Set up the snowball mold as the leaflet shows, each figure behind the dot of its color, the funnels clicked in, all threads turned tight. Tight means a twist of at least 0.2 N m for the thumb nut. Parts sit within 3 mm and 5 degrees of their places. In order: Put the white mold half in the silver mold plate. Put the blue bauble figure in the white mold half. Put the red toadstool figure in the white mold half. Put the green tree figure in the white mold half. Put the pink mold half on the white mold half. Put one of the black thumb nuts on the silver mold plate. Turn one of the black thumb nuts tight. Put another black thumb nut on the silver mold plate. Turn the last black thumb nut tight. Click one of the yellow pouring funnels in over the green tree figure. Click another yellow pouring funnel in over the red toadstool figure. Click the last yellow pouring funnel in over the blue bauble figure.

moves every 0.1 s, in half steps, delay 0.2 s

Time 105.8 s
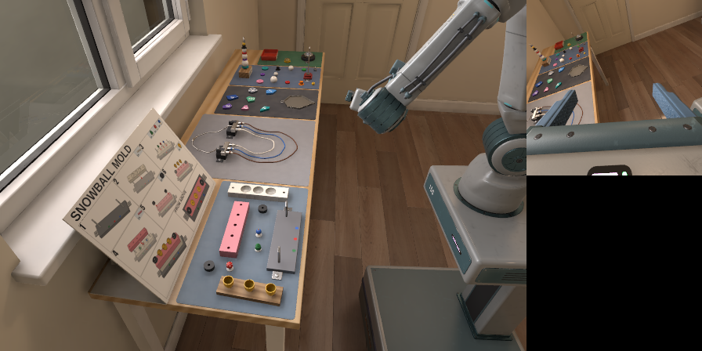C541 R566614449522541589593519468110e618535420

hold
B505500500
B516500500
B526500500
B527500500
B516500500
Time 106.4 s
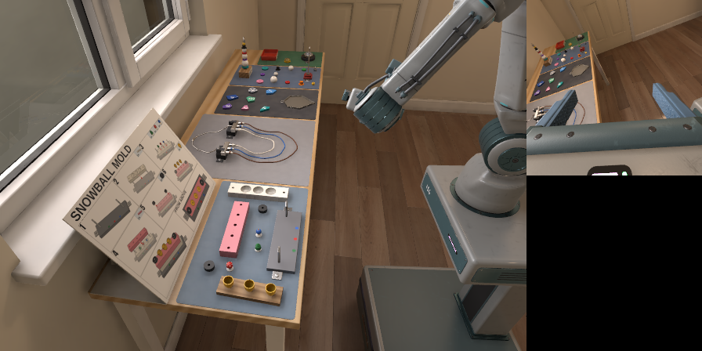C541 R560614450522541589593520468110e612535421

hold
hold
hold
hold
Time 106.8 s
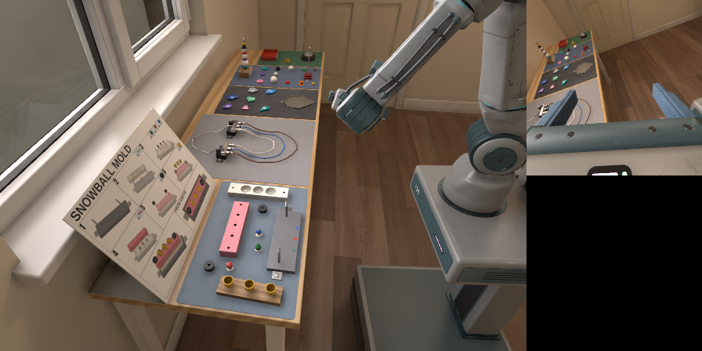C541 R556613450522541589593520468110e608535421

hold
R489512498494508502496
R473524498485516504491
R460534497479522506500
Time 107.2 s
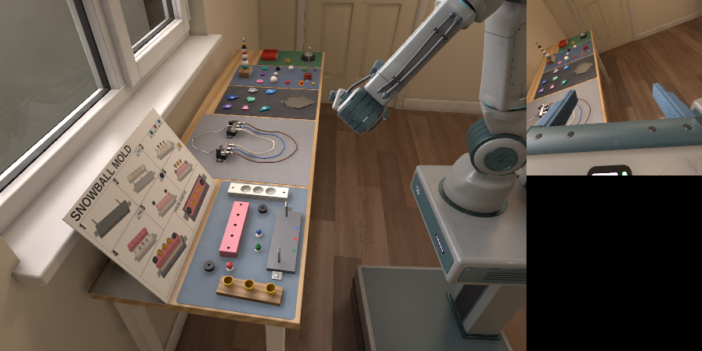C541 R555614449523542588592520466110e606535421

R459536496479524509494
R456538495479526509500
R454540495478526511495
R454540495477526513500
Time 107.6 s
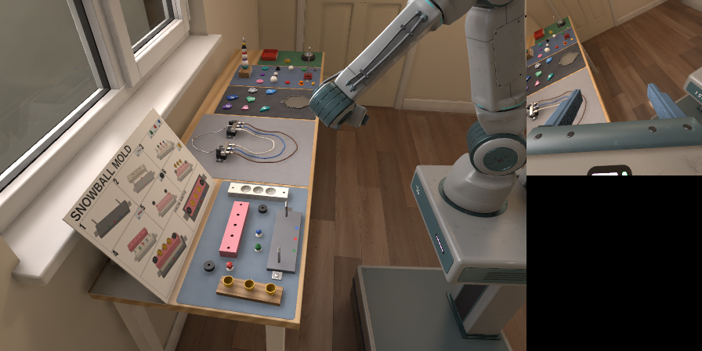C541 R546622449535556575583518447095e595539426

R455538494478526514494
R454538495480526513500
R452540493481526515494
R452540493482528516500
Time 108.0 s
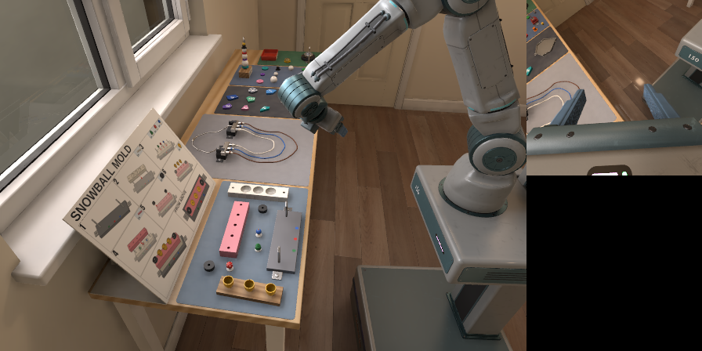C541 R536631447543570557569515430084e585545431

R452538493482528516495
R451536495482526519500
R451536495483526520494
R451536495485526519500
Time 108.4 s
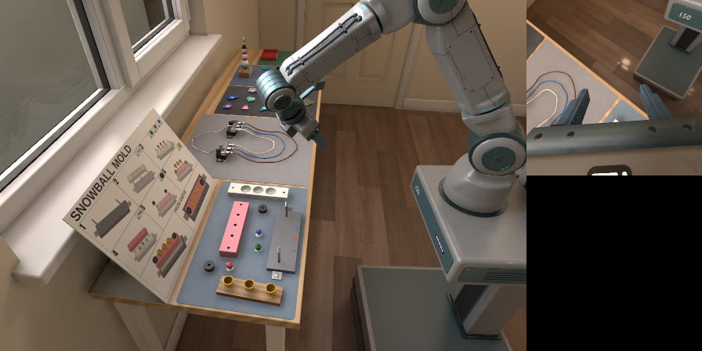C541 R526639446543582538552512415073e578550436

R448538494486526521495
R446538496486526521500e479524526
R448536494489526521500e482524526
R446536496490526523500
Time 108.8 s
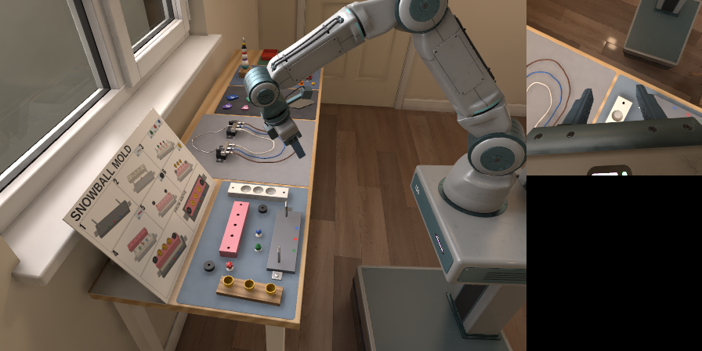C541 R515647445536591521532509406062e573556441

R448536494490526523500
R449538496490526523500
R450540497491526524497
R453544498494528525500
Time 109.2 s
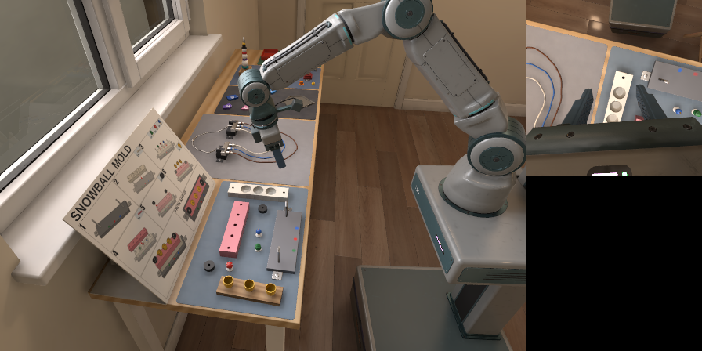C541 R503655444523597508512505401062e569560444

R460548497495528524500
R469552499495526524500
R479550499497522522500
R490538500498514514500
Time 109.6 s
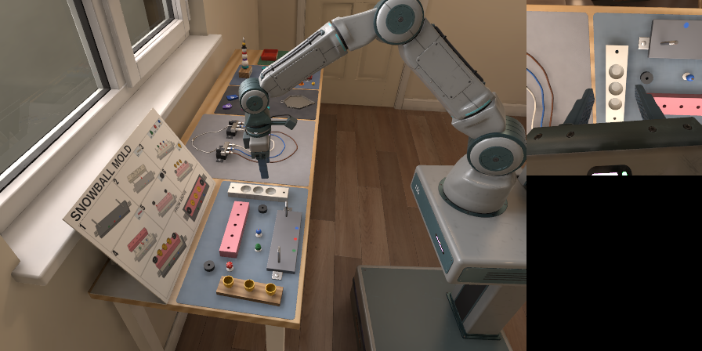C541 R494666444506600501491501400059e567563446

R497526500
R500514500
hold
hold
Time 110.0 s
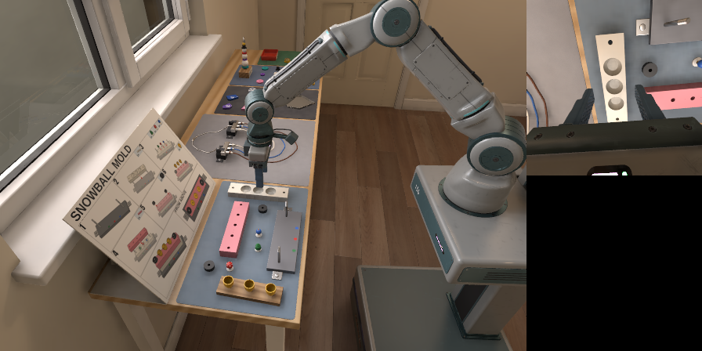C541 R493672444500600500485500401059e566564447

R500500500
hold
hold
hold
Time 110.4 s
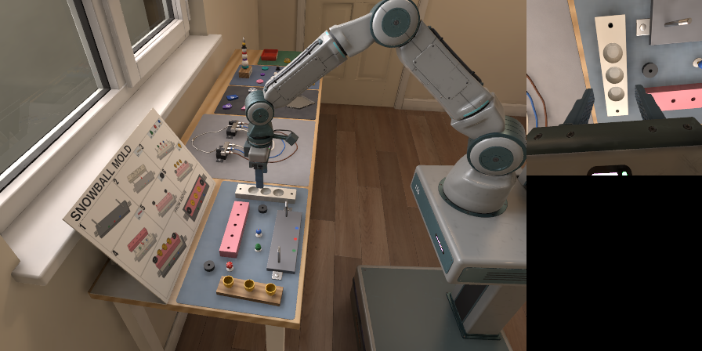C541 R493672444500600500485500401059e566564447

hold
R515496496
R530494493
R544502489501502502500
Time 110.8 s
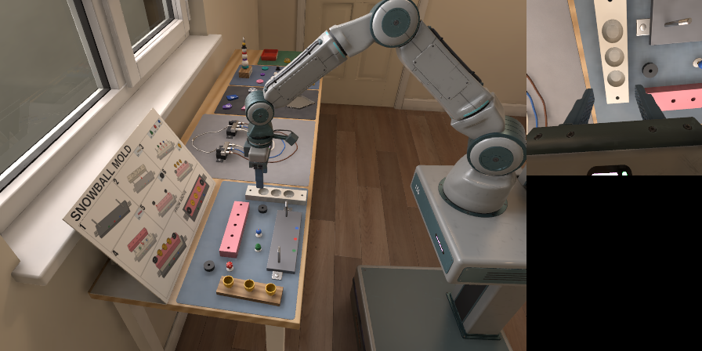C541 R494672443500600500485500401059e567564447

R548516487
R536530491502500499500
R518538497
R506536498
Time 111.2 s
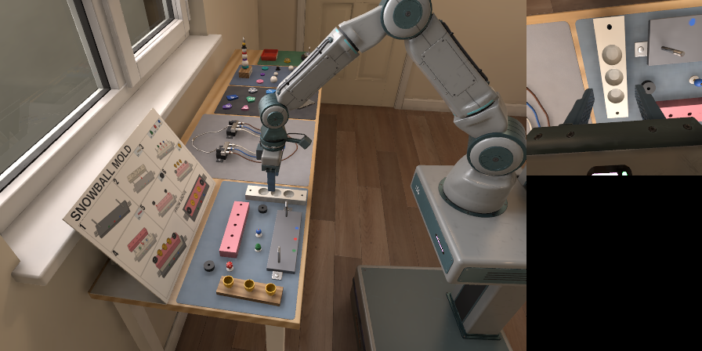C541 R504676441500600501484501401059e570560445

R503526500
hold
R500504500
hold
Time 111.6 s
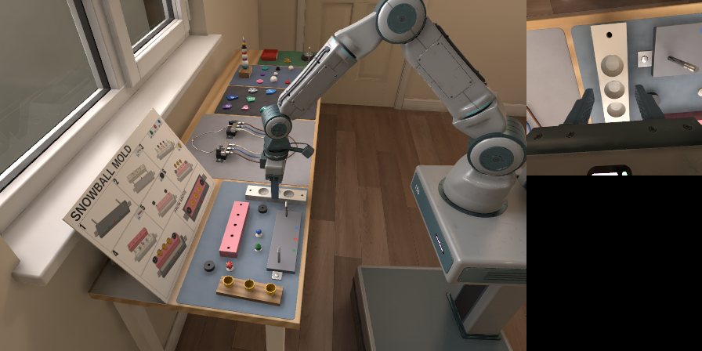C541 R504681441500600501484501401059e568562445

R500500500
R500500500
R498510501
R497522500
R499528498e487516510
R500524500e489514508
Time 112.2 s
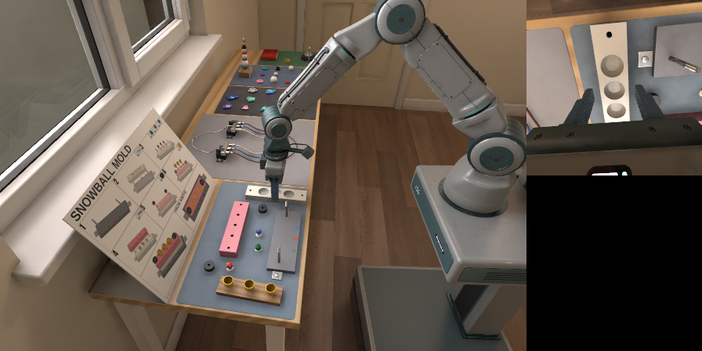C541 R504682441500600501484501401059e567563445

R501514502
hold
hold
hold
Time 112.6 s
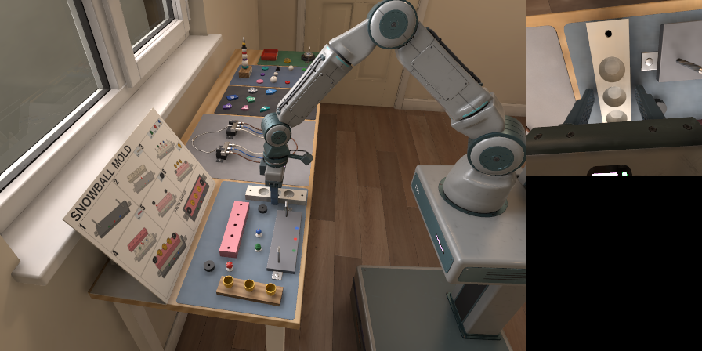C541 R504686441500600501484501401059e565565447

R500500500500502500474
hold
R500500500500500500500
hold
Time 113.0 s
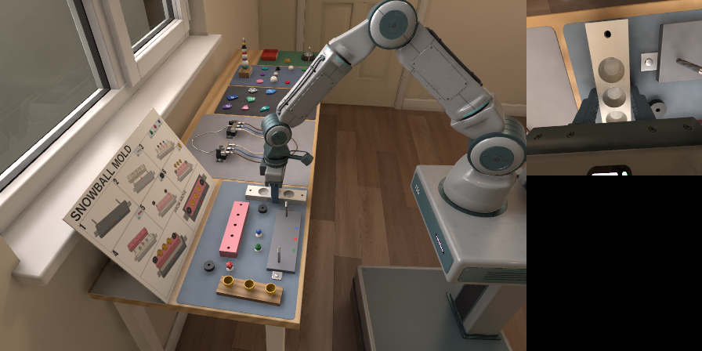C541 R504686441500600501484501401044e565565446

R500492500
R500476500
R500462500500508500500
R500454497500524500500
R501454494500534500500
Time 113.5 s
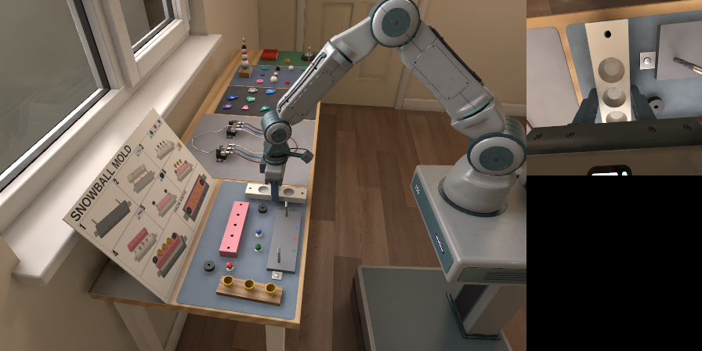C541 R504682441500600501481501402044e567563446

R501454492500538500500
R502456486500538500500
R501458482500538500500
R502462476500536500500
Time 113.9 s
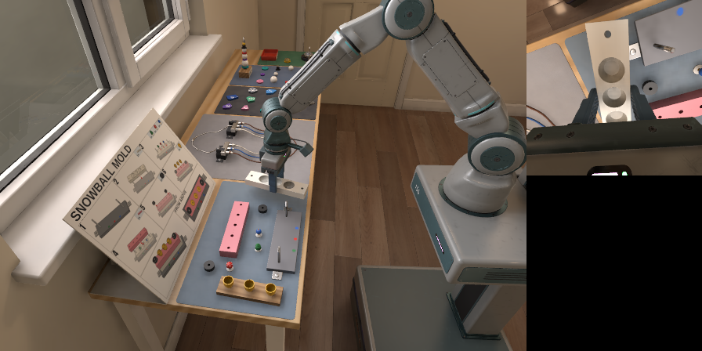C541 R504672439500600501456501410044e571557441

R503466470500536500500
R504472462500538500500
R505478461499538498500
R506484458499538498500
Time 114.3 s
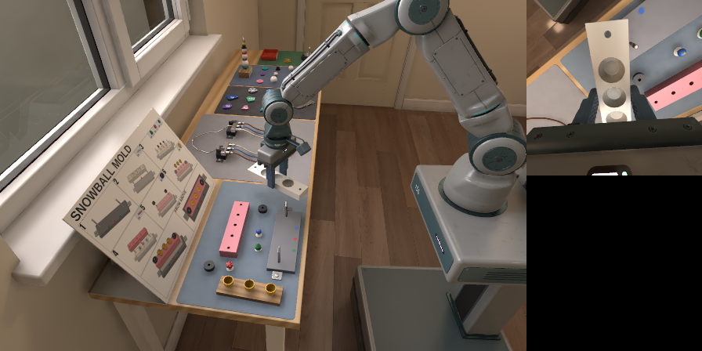C541 R504665433500600501432501426044e574553435

R505488456500536500500
R504492452500536500500
R503496455500538500500
R503500455500538500500
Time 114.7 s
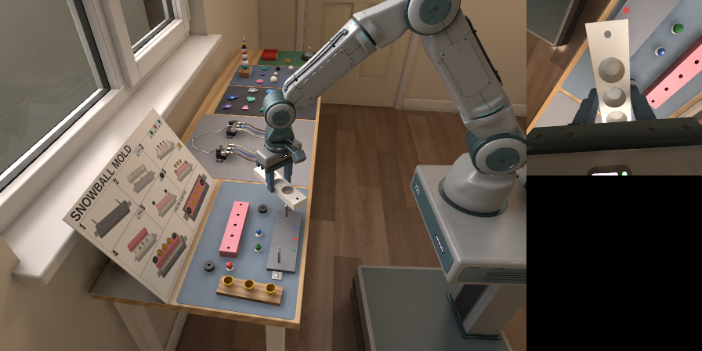C541 R505662423501600501415501448044e575551428

R505500454500536500500
R505500454500536500500e500498477
R506500455500538500500
R506502455500538500500
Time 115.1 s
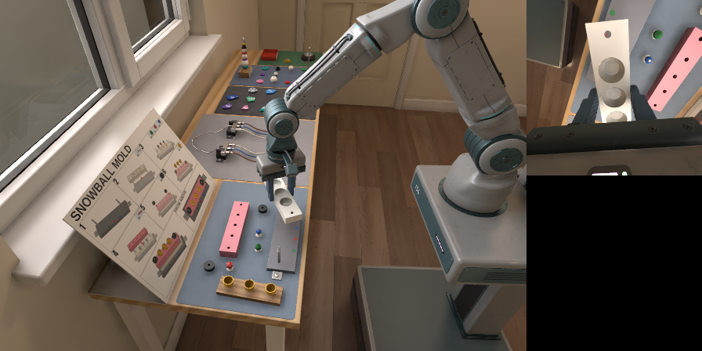C541 R506662413500600501403501474044e575550422

R505502454500538500500
R505506456500538500500
R504512459500536500500
R504516469500528500500
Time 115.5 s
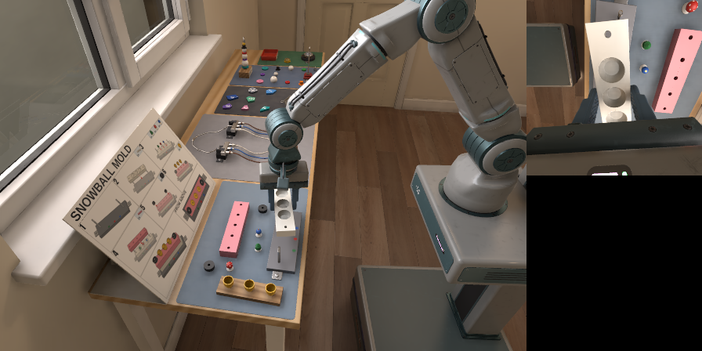C541 R507664402500600500400500506044e575550415

R501520484
R500516497
hold
R500500500500500500500
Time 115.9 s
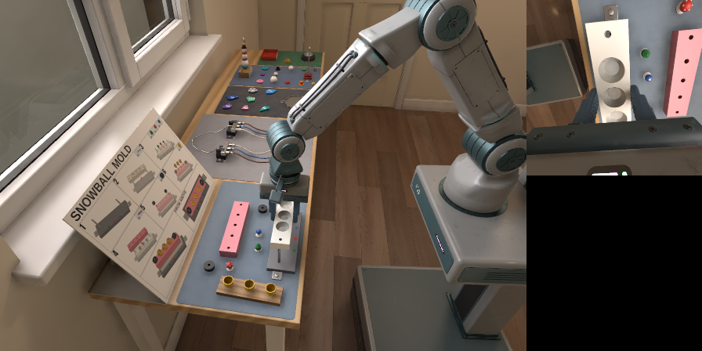C541 R507667399500600500401500515044e574552412

hold
hold
R498500501500502500500
R496502501
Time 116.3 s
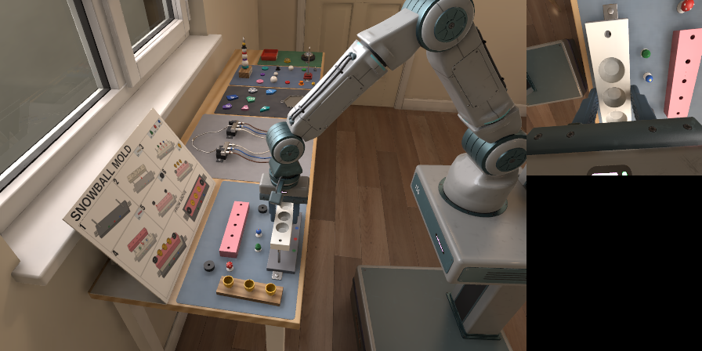C541 R507667399500600500401500515044e573552412

hold
R500502500
R500506500
R500512500
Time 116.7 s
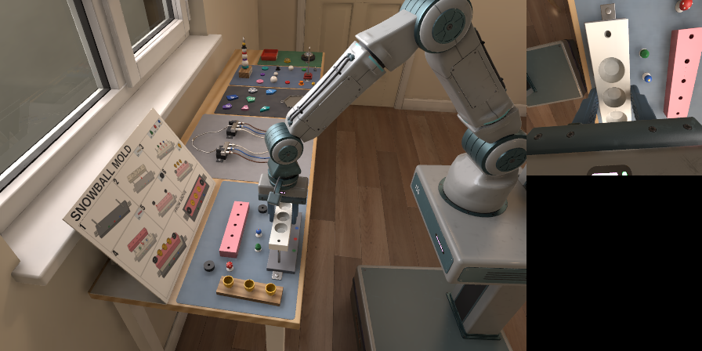C541 R507668399500600500401500516044e573553412

hold
hold
hold
hold
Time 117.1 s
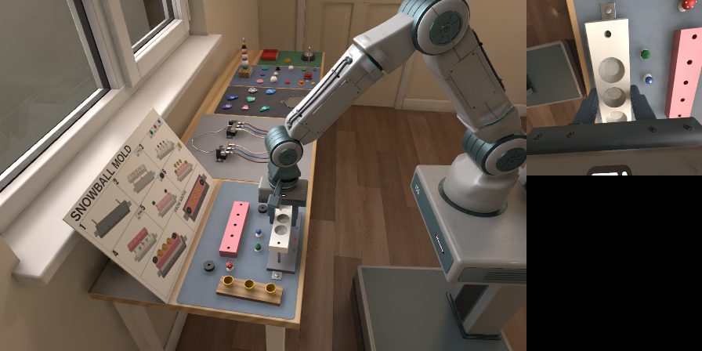C541 R507670399500600500401500516044e572553412

R500516500
R500530500
R500538500
R500536500
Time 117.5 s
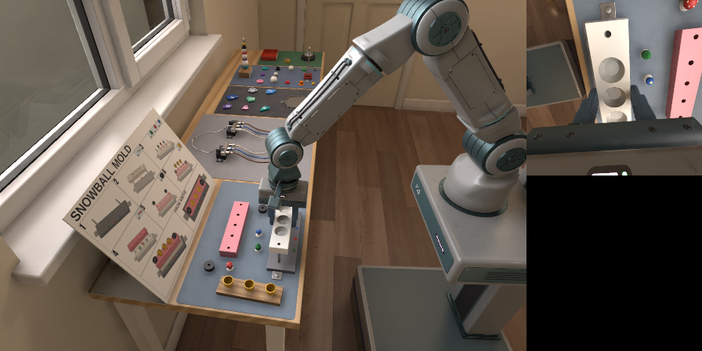C541 R507673399501600500401500516044e570555411

R501536502
R501536502
R500526500
R500516500
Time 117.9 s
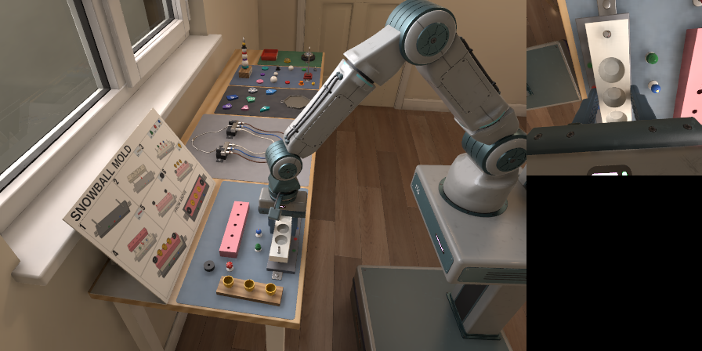C541 R507681399501600501401501516044e566559411

hold
hold
R498500501500500500510
R500500500500500500509
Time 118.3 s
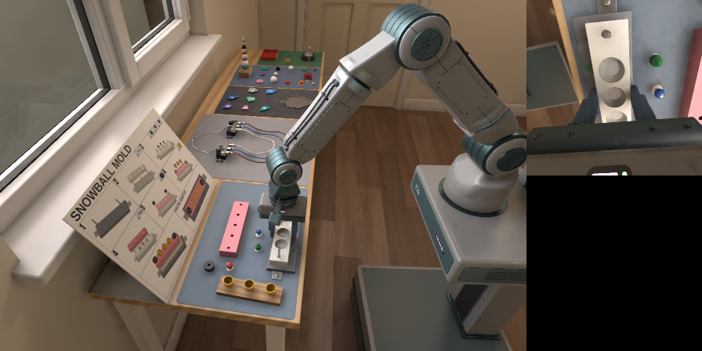C541 R507683399500600501401500516044e565560410

hold
R500500500
R500498500
R500482500
R500468500500494500497
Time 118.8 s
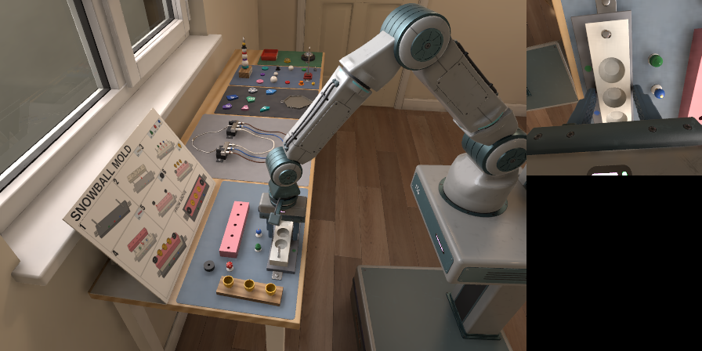C541 R507683399500600501401500516053e565560410

R500470500496458501500
R497482500492420499500e500498553
R494488502490402497500
R492490503490400497495
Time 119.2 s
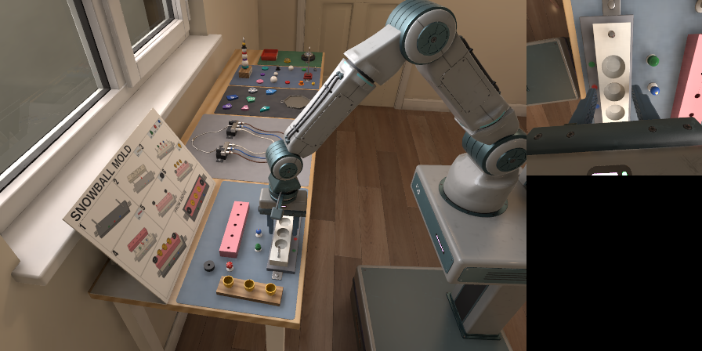C541 R507678399500600499400500495050e567557416

R493494500491400494500
R492496503492398493497
R491496504494398492500
R491496504496400491500e476532531
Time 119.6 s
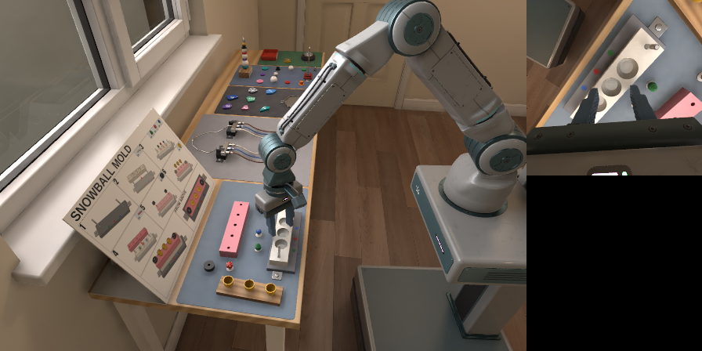C541 R505676400507600494430501428042e564561426

R492498506498400491500e475534524
R490498510498400491495
R490498507500398490500
R489500508503398490497
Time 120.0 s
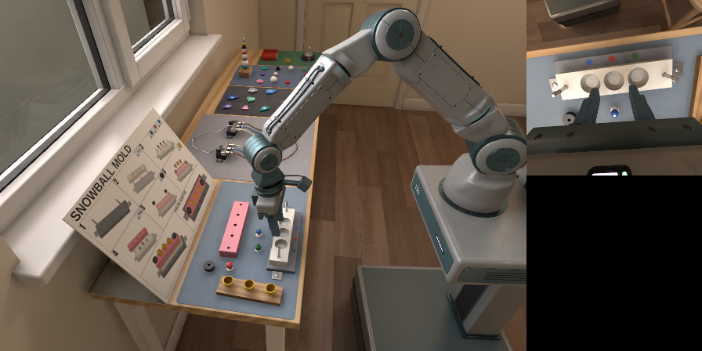C541 R503676401517598502508501400037e559568431

R486500508504400492500
R486498511507400492500
R484500509508398494500e494508495
R483500508508398497496e497500500
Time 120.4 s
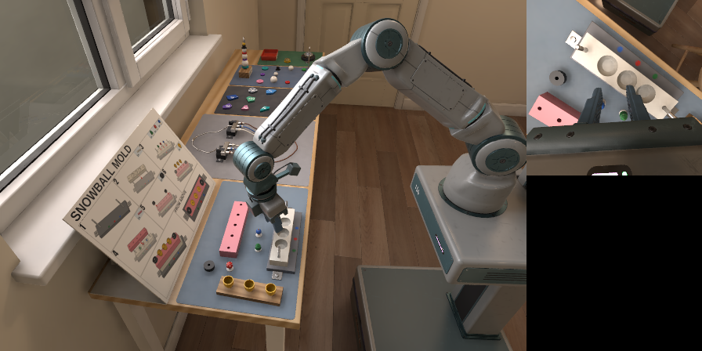C541 R500675403517597516568500426034e555572430

R482500509509400498500e504494502
R480500507510400500500e508488504
R479500506511400502500e514484509
R480498503510398503500e518480517
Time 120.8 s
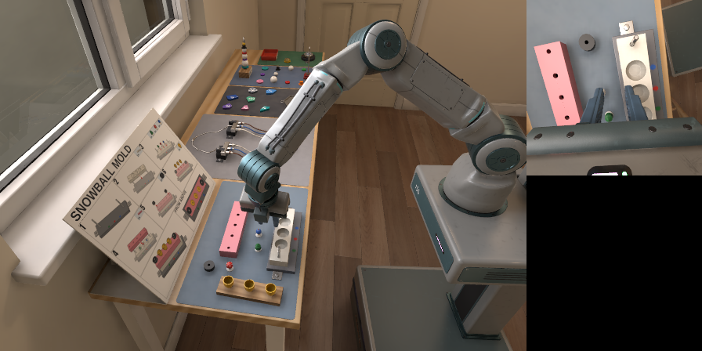C541 R497675405502595530600500493030e556572430

R481500502508398504500e521480524
R480500500508400507500e523480530
R479502499506400508500e523482537
R482504496503406508500e520488543
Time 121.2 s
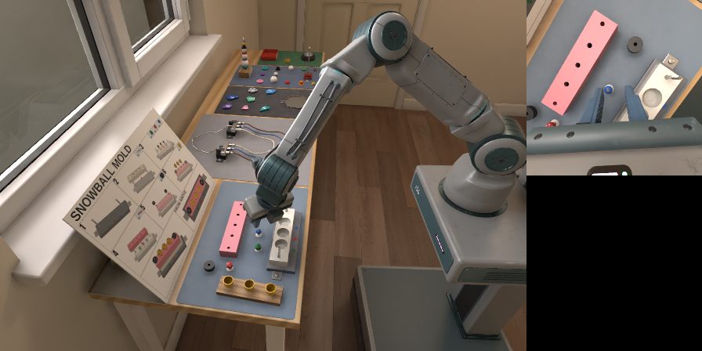C541 R492675405477593529577499564030e560568435

R490510497502442506500e510498530
R497518500500480503500
R500514497500496500500
hold
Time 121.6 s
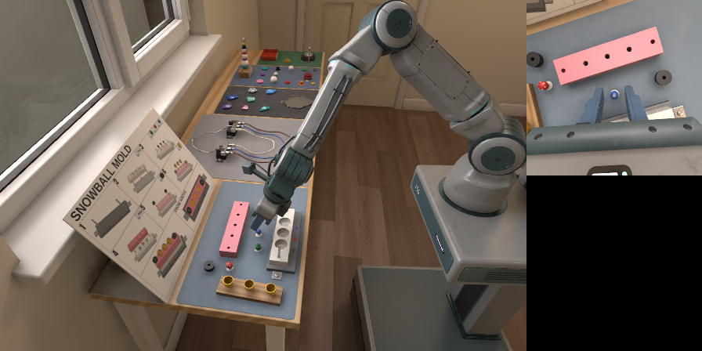C541 R489677405461591514533500594030e562567441

R501500502
hold
hold
hold
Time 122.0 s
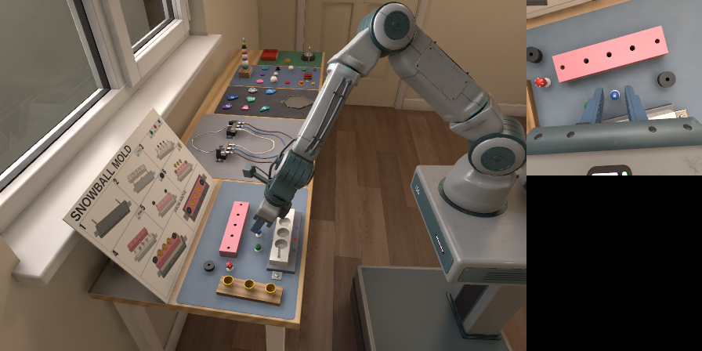C541 R489678405461591514532499595030e562567441

R500510500
R497520500
R497524500
R500522500
hold
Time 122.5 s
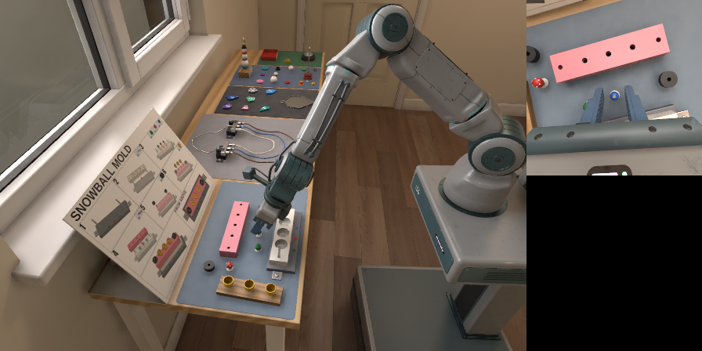C541 R489681405461591514532499595030e560569441

R500504500
hold
hold
R500500500500500500482
hold
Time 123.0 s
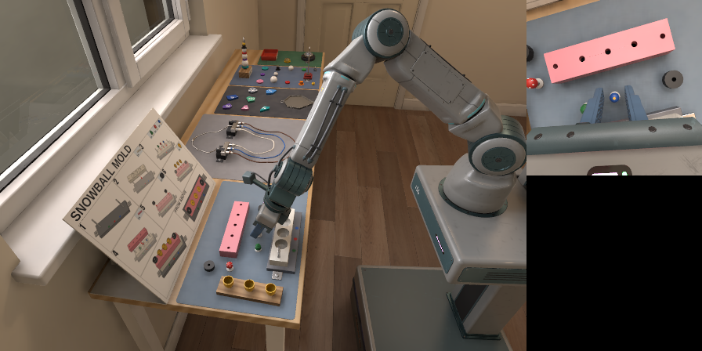C541 R489684405461591514532499595030e559570440

hold
hold
R500498500
R500484500
R503468500
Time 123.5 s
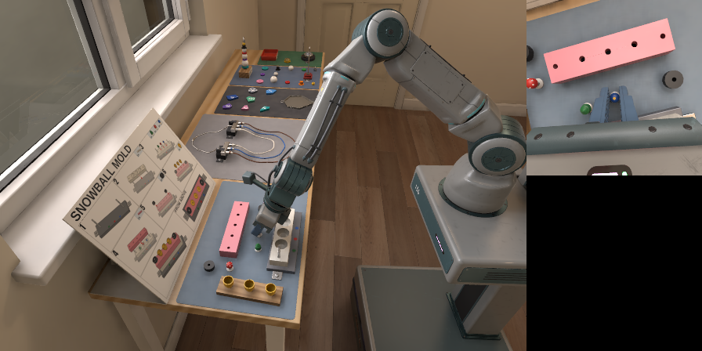C541 R489684405461591514532499595014e559570440

R510450503
R522442506500502500500
R548452514
R570470520500502500500e552452509
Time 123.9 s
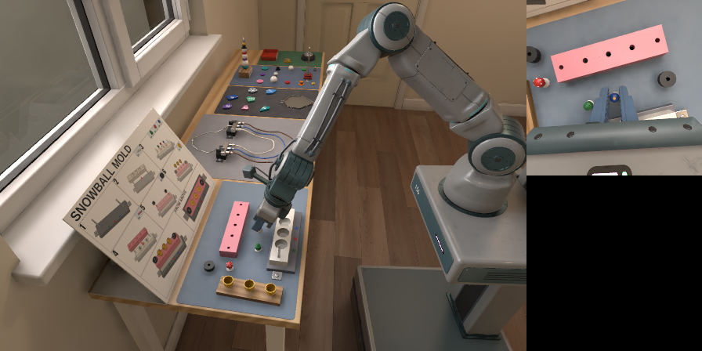C541 R490676405461591514532499595014e565563441

R572490518500502500500e545462506
R558506516500502500500e531474501
R534516509
R512520503
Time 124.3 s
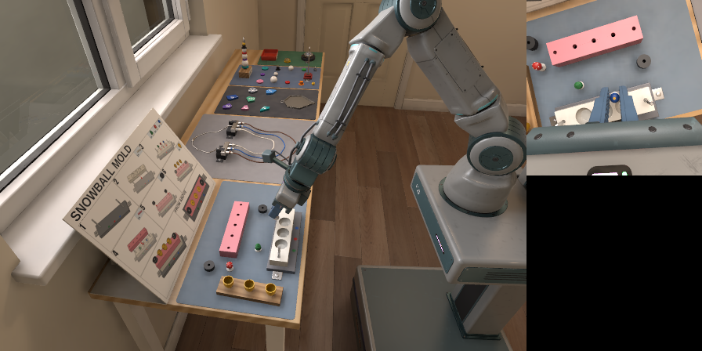C541 R504670409460591515534500594014e574555442

R500514500
hold
hold
R500500500
